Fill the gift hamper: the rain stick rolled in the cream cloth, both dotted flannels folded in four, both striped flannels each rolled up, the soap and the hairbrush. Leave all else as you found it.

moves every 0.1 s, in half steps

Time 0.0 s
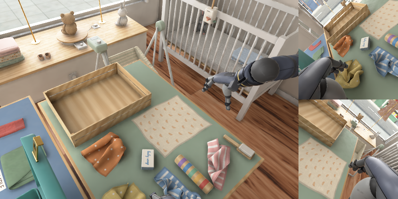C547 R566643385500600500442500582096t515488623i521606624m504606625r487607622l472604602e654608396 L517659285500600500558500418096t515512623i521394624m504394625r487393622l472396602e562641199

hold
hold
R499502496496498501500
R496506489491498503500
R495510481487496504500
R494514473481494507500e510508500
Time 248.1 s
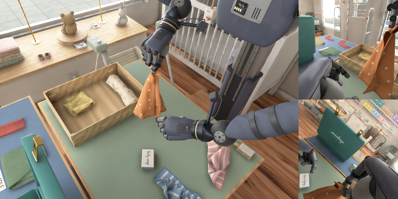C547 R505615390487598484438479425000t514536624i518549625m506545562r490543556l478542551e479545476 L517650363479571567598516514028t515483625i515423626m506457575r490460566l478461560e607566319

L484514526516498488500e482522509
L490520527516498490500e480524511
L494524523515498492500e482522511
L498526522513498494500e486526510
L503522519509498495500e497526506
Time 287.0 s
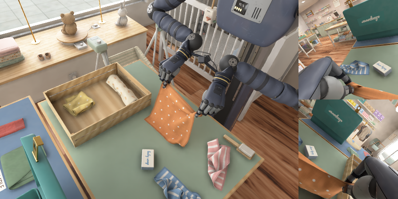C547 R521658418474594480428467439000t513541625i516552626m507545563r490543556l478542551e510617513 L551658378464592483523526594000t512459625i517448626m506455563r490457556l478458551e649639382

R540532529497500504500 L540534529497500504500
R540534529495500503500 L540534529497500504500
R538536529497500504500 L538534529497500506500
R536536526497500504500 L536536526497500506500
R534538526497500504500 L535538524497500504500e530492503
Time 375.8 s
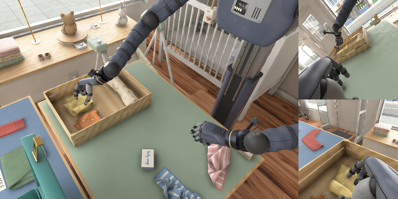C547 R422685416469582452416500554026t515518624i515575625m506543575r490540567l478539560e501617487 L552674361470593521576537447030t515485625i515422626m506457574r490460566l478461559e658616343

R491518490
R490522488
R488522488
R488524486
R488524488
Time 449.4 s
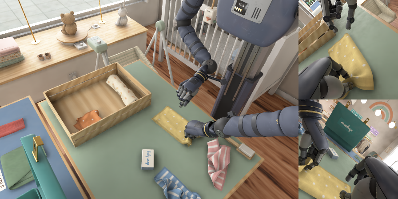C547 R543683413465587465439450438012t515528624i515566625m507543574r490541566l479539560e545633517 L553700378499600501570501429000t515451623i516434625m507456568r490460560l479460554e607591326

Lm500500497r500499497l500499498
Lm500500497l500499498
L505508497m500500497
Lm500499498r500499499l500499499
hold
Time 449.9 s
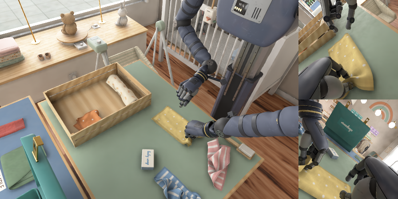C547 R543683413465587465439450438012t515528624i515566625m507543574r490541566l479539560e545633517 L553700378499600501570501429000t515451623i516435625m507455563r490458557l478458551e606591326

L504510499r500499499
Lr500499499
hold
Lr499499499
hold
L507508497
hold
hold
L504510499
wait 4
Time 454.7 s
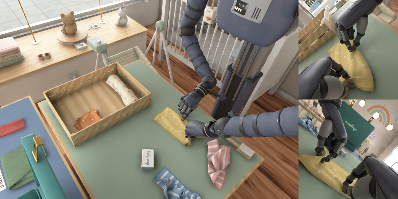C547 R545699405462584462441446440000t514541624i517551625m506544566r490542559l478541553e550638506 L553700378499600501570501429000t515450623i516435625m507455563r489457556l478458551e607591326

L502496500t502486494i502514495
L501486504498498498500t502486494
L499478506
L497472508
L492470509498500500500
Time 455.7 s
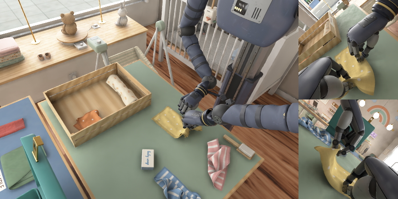C547 R546699405462584462441446440000t514541624i517551625m506544566r490542559l478541553e550638506 L550688383501600499571498430000t515450623i516435624m507455563r489457556l478458551e611590324

L483482519498500498500
L483484519497500495500
L485488518495500495500
L486490512
L492496509498500498500
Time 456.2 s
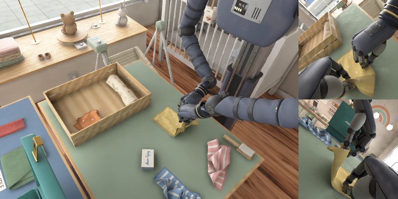C547 R545699405462584462441446440000t514541624i517551625m506544566r490542559l478541553e550638506 L546685387504600496571494430000t515450623i516435624m507455563r489457556l478458551e607590325

L495498503
hold
hold
hold
R504498503 L500498502
R509496508 L497496504498502500500
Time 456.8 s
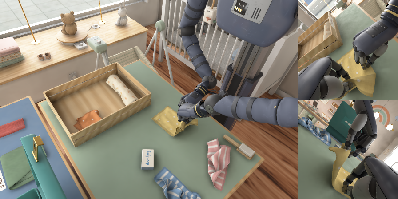C547 R546699405462584462441446440000t514541624i517551625m506544566r490542559l478541553e550638506 L545684388505600496571494430000t515450623i516435624m507455563r489457556l478458551e606590326

R516492513 L493494507496502497500
R519488517 L490492511495504495500
R521484518 L488492512495504495500
R526482516 L485494516491506494500
R531478511505500497500 L480498521487510492500
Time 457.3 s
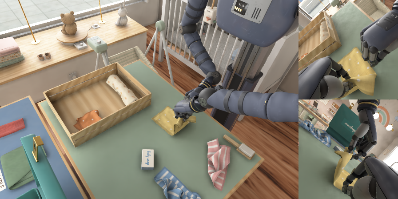C547 R552695410462584462441446440000t514541624i517551625m506544566r490542559l478541553e553637510 L542683391509599489567486427000t515450623i516435624m507455563r489457556l478458551e600589328

R534474506508500491500t502506499i501495499 L476498524483512491500
R533474499510500489500m500500501l501499501 L473500526479512491500
R527480496510500491500t501505498r500500501 L473500530477512490500
R517488497505500495500i501495498m500500501 L475502528478512488500e439502549
R506494499m500500501l500500501 L478504525478512488500e451514549
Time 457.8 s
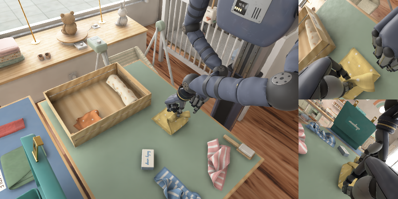C547 R559690410468589468437455437000t514541624i517552626m506544567r490542560l479540554e557636512 L536683397516594469556466425000t515450623i516435624m507455563r489457556l478458551e583587338

L480508523478510488500e461526550
L480512523476510488500e463530555
Ri501496499 L480516523476508488500e460524560
L480516523476508488500e463524565
R500500500 L480518521475508490500e471530566
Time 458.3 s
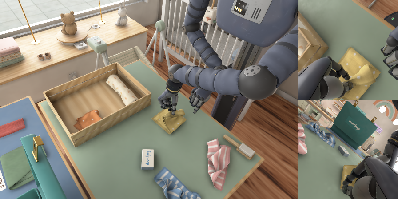C547 R559690410468589468437455437000t514541624i518552626m506544568r490542560l478540555e557637512 L530686402523582448545444431000t515450623i516435624m507455563r489457556l478458551e573594353

Rt501504498 L482522521475510490500e478538569
L485524520477508490500e485540568
L487524518481508493500e489536565
L490520514485506495500e495528552
L492514509488504496500e497520540
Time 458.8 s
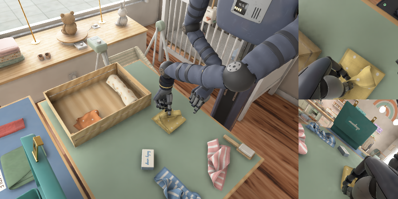C547 R559690410468589468437454437000t514541624i518552626m506544568r490542560l478540555e557636512 L527691406525570433536429439000t515450623i516436624m507455563r489457556l478458551e569603370

L497508504
L500502502498502500500
L500500498
Ri500497499
Rt500504499
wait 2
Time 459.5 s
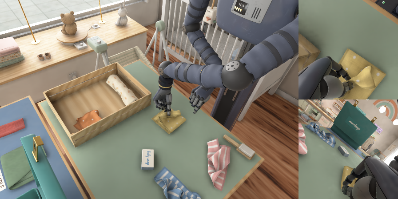C547 R559690410468589468437454437000t514541624i517552626m506544568r490542560l478540555e557636512 L527692406525569432535428440000t515450623i516436624m507455563r489457556l478458551e569604372

Rt501504499
L502498498t501494497i501510497m500501501r500500501l501501501e507510497
L503496496t500513501i500498500m500502504r501502506l501503503e511514494
L503496496t500525502i499489501m500503508r501503507l501502507e511512496
L500496498t500532501i499486501m500500509r500502507l500501504e509510497
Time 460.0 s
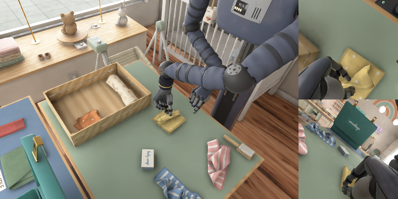C547 R559690410468589468437454437000t514541624i517552626m506544568r490542560l478540555e557636512 L527691405525569432535428440008t515467625i516429625m507458569r490460562l479461556e570606371

L502496498t500523500m500500506l500500502e509510497
L502496498m500499504r500499503l500500502e509510497
L503496496r500500502e509510497
Lt500501500e509510497
L502496498l500500501
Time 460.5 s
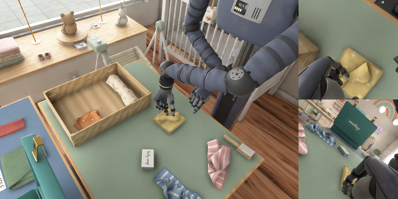C547 R559690410468589468437454437000t514541624i517552626m506544568r490542560l478540555e557637512 L527690405525569432535428440030t515484624i515422625m507456575r490460566l478460559e573609371

L502496498e509510497
L501496496e512512500
L503498496e512512500
L501496496e508510499
Ri501497499
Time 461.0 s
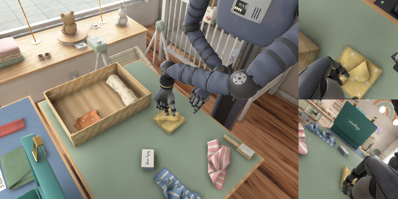C547 R559690410468589468437454437000t514541624i517552626m506544568r490542560l478540555e557636512 L528690404525569432535428440030t515484624i515422625m507456575r490460566l478460559e575612370

Rt501503499
Rt501503498
hold
Ri500498499
Rt500495500i499505501m500500502r500499501l501500501 L502494500506498503500
Rt500481501i499520502m500500504r500498503l501499503 L502484500509496506500e520508479
Rt500473501i498527501m500500506r500499505l500498503 L501476496515496509500e532514469
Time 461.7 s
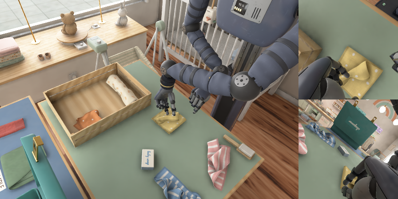C547 R559690410468589468437454437002t515534624i517558627m506544570r490541562l479540556e557636512 L528688404525571435537431438030t515484624i515422625m507456575r490460566l478460559e577612368

Rt500477500i498523499l500499503 L501470496521494509500e533512461
Rt500488500r500500502 L501464496524492512500
Ri499504499r500500501 L503460496528492513500
R500500500502500500500 L504458490528492513500
R498500500t500501500 L509458483528490513500
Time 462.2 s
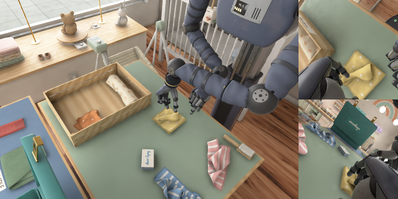C547 R559690410468589468437455437035t514512624i515581626m506544574r490540566l479539559e557637512 L528680404520585452547448428030t515484624i515422625m507456575r490460566l478460559e587614356

R498498498504502499500i500499500 L517456472529490511500
R497496495506502499500 L525456460529490511500
R497496493508502499500 L531458448529488511500
R497496493510502500500t501501500 L534466443529488511500
R495494493510502500500 L536478443526488512500
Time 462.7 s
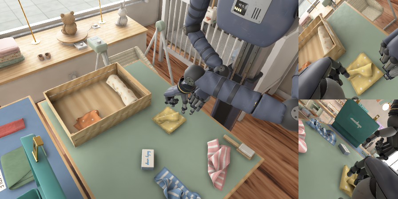C547 R558690409468591473436458435034t515513624i515580626m506544574r490540566l479539559e558637511 L533669395513597477559474423030t515484624i515422625m507456575r490460566l478460559e607613340

R491494494512502500500t500501500 L534488443526486514500
R487494490516502501500 L532496440524486516500
R484492485520504501500 L531502436523486518500
R479490480524506502500 L529508434523486520500
R475490478526506500500e504510454 L529510432521486522500
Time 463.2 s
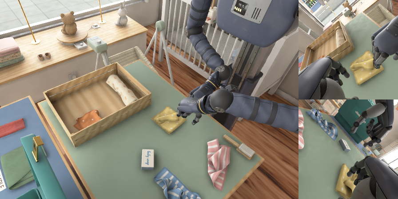C547 R554688406467594490434469431033t515514624i515580626m506544574r490540566l479539559e561639505 L542667378497600503571504429030t515484624i515422625m507456575r490460566l478460559e633610332

R472492475528506501500 L527512434519486521500
R468496474530504501500 L527512437517486519500
R466502474531506499500 L524516443517486517500
R462508473529506499500 L523518449515488517500
R460512471528506501500 L519520457512490516500
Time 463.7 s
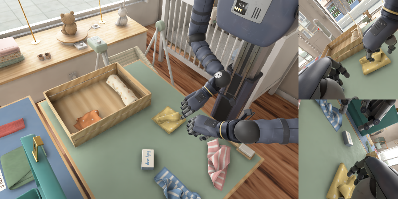C547 R546688400467593517430488429033t515514624i515580626m506544574r490540566l479539559e562642489 L549671363478596517576528441030t515484624i515422625m507456575r490460566l478460559e651607333

R460516473526504500500 L516518462510492514500
R467514478522504500500 L512516474506494511500
R474512486516504501500 L509512483505496509500
R487506492 L503506492
hold
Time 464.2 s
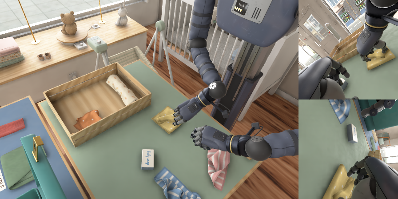C547 R538691396467588534428500431033t515514624i515580626m506544574r490540566l479539559e561642477 L551674356469593521576538447030t515484624i515422625m507456575r490460566l478460559e656610337

hold
R500500502
hold
hold
R502506502
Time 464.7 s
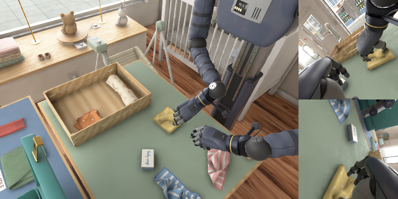C547 R538691396467588534428500430033t515514624i515580626m506544574r490540566l479539559e561642477 L551674356469593521576538447030t515484624i515422625m507456575r490460566l478460559e656610337

R503516505
R503524507
R501526506
R499524508
R496520510
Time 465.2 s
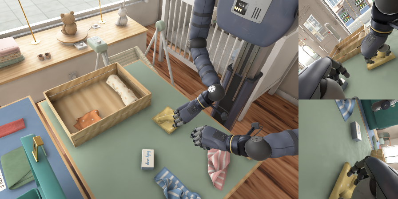C547 R538696397467588534428500430033t515514624i515580626m506544574r490540566l479539559e561642478 L551674356469593521576538447030t515484624i515422625m507456575r490460566l478460559e656610337

R492514511
R488508512
R486504514
R485502516e483502515
R485502516
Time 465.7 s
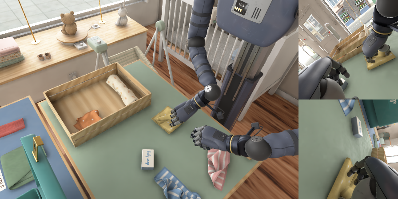C547 R535699401467588534428500430033t515514624i515580626m506544574r490540566l479539559e559642481 L551674356469593521576538447030t515484624i515422625m507456575r490460566l478460559e656610337

R485500516
R485500516
R485500516
R483500517
R485500518
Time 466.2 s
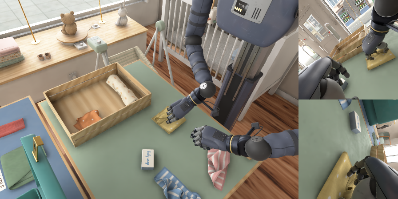C547 R531699405467588534428500430033t515514624i515580626m506544574r490540566l479539559e556642485 L551674356469593521576538447030t515484624i515422625m507456575r490460566l478460559e656610336

R485496516
R485494516
R485494516
R485494516
R485496516
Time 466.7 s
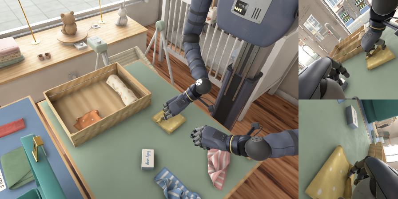C547 R527698409467588534428500430033t515514624i515580626m506544574r490540566l479539559e554642490 L551674356469593521576538447030t515484624i515422625m507456575r490460566l478460559e656610336

R485498516
R485500516
R486500514
R488500512
R492500509
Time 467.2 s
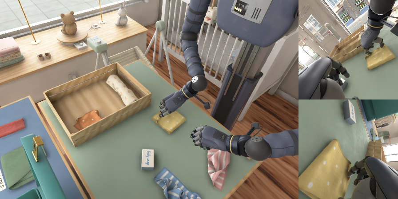C547 R524697413467588534428500430033t515514624i515580626m506544574r490540566l479539559e552641494 L551674356469593521576538447030t515484624i515422625m507456575r490460566l478460559e656610336

R497500506
hold
R500500500
hold
Rt500502500i500497499
R498502500t500504500i500495499m500500499r500500499
